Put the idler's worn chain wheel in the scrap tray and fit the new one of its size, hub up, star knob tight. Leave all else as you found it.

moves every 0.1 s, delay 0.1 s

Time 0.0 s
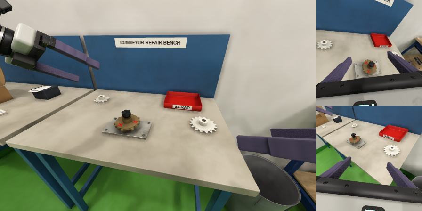C529 R548540292454558567588524540128e623550211 L432523355554556563584457467128e372550283 E526530

hold
R500498500 L500498500
R500493500e500493500 L500493500e500493500
R500486500e500485499 L500486500e500486500
R500480500e500480500 L500480500e500480500
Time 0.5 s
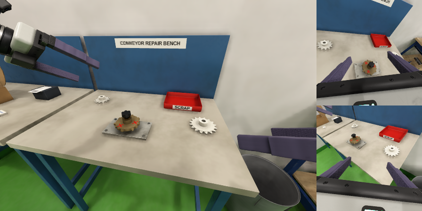C529 R548540292454558567588524540128e623551211 L432523355554556563584457467128e372551283 E526530

R500475500e500477503 L500475500e500476501
R500477500e500479503 L500477500e500477501
R500482500e500483501 L500482500e500482500
R500483500e500483500 L500483500e500483500
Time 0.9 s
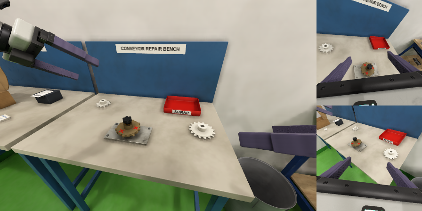C529 R548538292454558567588523540128e623550212 L432521355554556563584457467128e372549283 E526530

R500482500e500482500 L500483500e500483500
R500483500e500483499 L500483500e500483500
R500482500e500481500 L500481500e500481500
R500484500e500483499 L500483500e500483500
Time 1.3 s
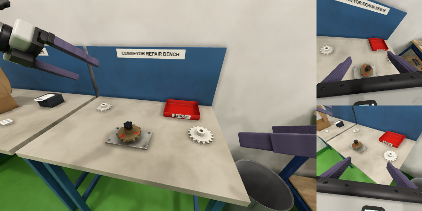C529 R548538292454558567588524540128e623550212 L432521355554556563584457467128e372549283 E526530

R500483500e500483500 L500483500e500483500
R500482500e500482500 L500482500e500482500
R500483500e500483500 L500484500e500483500
R500484500e500484500 L500485500e500485500
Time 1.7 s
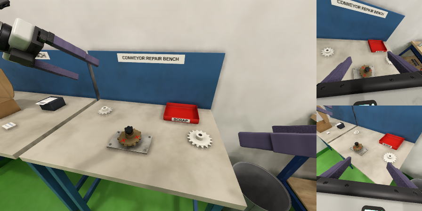C529 R548538292454558567588523540128e623550212 L432521355554556563584457467128e372549283 E526530

R500486500e500486499 L500487500e500487499
R500492500e500489496 L500492500e500491498
L500497500
hold
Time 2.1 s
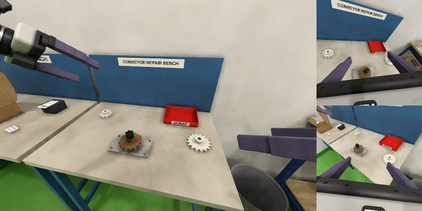C529 R548540292454558567588523540128e623551212 L432523355553556563584457467128e372550283 E526530

hold
hold
hold
B502500503
B507500513
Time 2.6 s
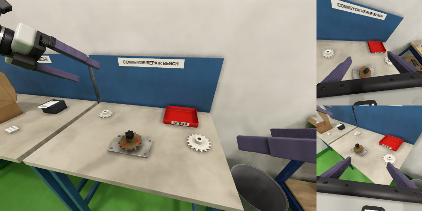C529 R548540292454558567588524540128e623550211 L432523355554556563584457467128e372550283 E526530

B514500528
L499501501 B521501542
R499500502 B526501553
L499500501 B531502561
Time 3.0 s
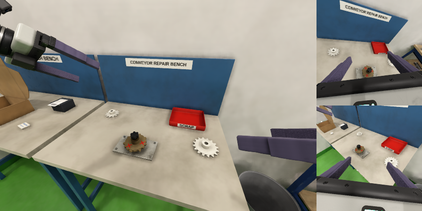C529 R548540292454558568588523540128e623550211 L432523355553556563584457467128e372550283 E526530

B534502567
B535502571
L499501500 B535502571
B534503568
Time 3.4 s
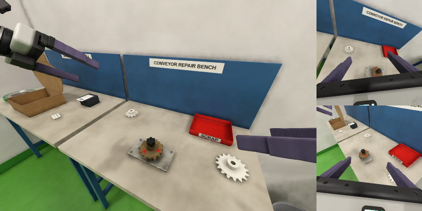C529 R548540292454558567588524540128e623550211 L432523355554556563584457467128e372550282 E526530

B531502562
B526501553
L501499499 B521501542
B514501528
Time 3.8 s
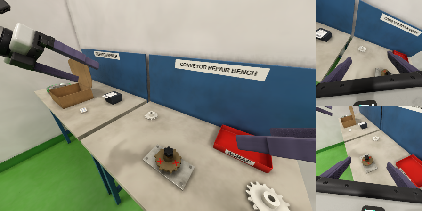C529 R548540292454558567588524540128e623550211 L432523355554556563584457467128e372550282 E526530

R500500499 B507500514
L501499500
R501499498
hold
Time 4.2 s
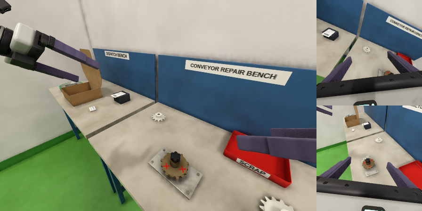C529 R548540292454558567588524540128e623550211 L432523355554556563584457467128e372550282 E526530

hold
hold
hold
E497501
E479509
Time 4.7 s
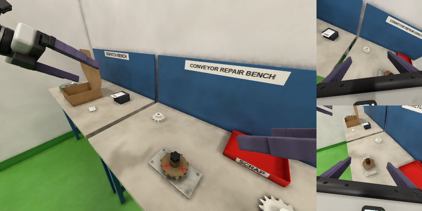C529 R548540292454558567588524540128e623550211 L432523355554556563584457467128e372550283 E526530

E449523
E417537
E397546
E395546
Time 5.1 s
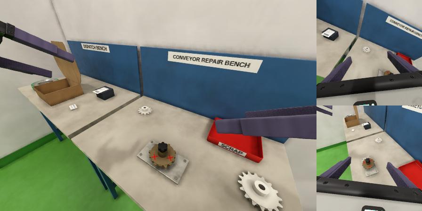C534 R535538301443558558580524555128e624548235 L410521342541556572589457482128e364548260 E516534

E412538
E445524
hold
hold
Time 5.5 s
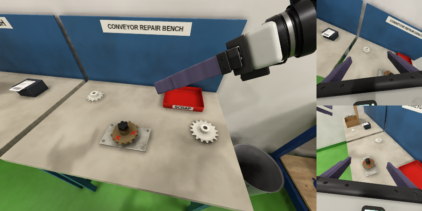C544 R503534312425558531552524582128e611544286 L372517302510556582589457518128e361544208 E493544

hold
hold
hold
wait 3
Le500504507
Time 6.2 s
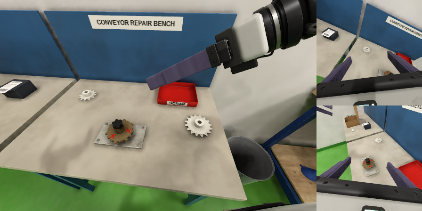C545 R501534313424558529549524584128e609544290 L370517298508556583588457521128e362544204 E491545

Le499506511
Le500506510
Le500505510
Le500505511
